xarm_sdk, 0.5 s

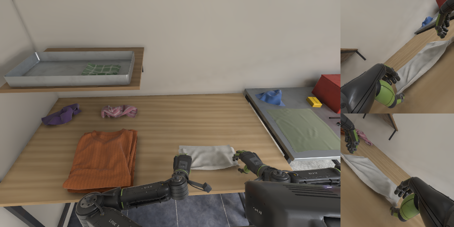R 435 -132 40, 40 11 -91, 88 22 42, 34, tips 15 22 124, 21 71 125, 4 72 125, -12 72 121, -28 74 110. L 436 115 37, 41 -11 -91, -88 23 -42, 34, tips 15 -22 124, 21 -72 125, 4 -72 126, -13 -72 122, -28 -74 109. Base. Camera -46 231 777, 76 -6 -65, -6 -100 1
right.set_servo_cartesian([434.6, -131.8, 40.1, 155.3, -0.3, 104.2])
right.set_gripper_position(302)
right.move_thumb(14.5, 22.4, 124.2)
right.move_index(20.9, 71.5, 125.2)
right.move_middle(3.9, 71.6, 125.2)
right.move_ring(-12.3, 72.2, 121.3)
right.move_little(-27.8, 73.9, 109.5)
left.set_servo_cartesian([436.1, 114.7, 36.8, -155.1, 0.0, -104.5])
left.set_gripper_position(303)
left.move_thumb(14.8, -22.4, 124.2)
left.move_index(21.3, -71.5, 125.1)
left.move_middle(4.0, -71.6, 125.5)
left.move_ring(-12.6, -72.0, 121.7)
left.move_little(-27.7, -74.1, 109.1)
base.move(0.0, 0.0, 0.0)

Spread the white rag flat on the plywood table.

right.set_servo_cartesian([439.0, -139.7, 65.0, 163.0, 0.2, 109.9])
right.set_gripper_position(453)
right.move_thumb(14.7, 13.3, 124.2)
right.move_index(21.0, 80.8, 125.2)
right.move_middle(3.9, 80.8, 125.2)
right.move_ring(-12.3, 81.4, 121.4)
right.move_little(-27.9, 83.2, 109.6)
left.set_servo_cartesian([440.4, 122.3, 63.4, -162.5, 0.3, -110.1])
left.set_gripper_position(450)
left.move_thumb(14.7, -13.4, 124.2)
left.move_index(21.3, -80.8, 125.2)
left.move_middle(4.0, -80.8, 125.6)
left.move_ring(-12.6, -81.2, 121.7)
left.move_little(-27.7, -83.3, 109.2)
base.move(0.0, 0.2, 0.0)
